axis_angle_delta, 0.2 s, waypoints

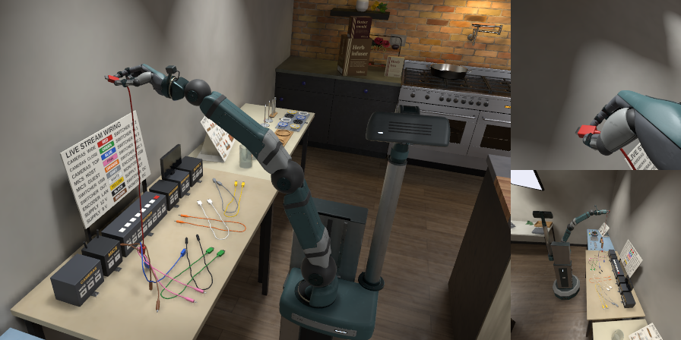R 115 -636 1690, 60 -79 -12, -75 -60 28, 6, tips 15 32 124, 15 61 125, 7 45 62. Base. Camera 1106 110 2043, -84 -27 -48, -32 95 3

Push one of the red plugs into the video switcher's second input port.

position: 0.0 0.0 0.0; rotation: 0.45 0.60 0.66 0.1; gripper: 0.0; thumb: 0.3 2.7 -1.1; index: 0.5 -2.7 -1.2; middle: 0.0 0.0 0.0
base: 0.1 0.0 0.1
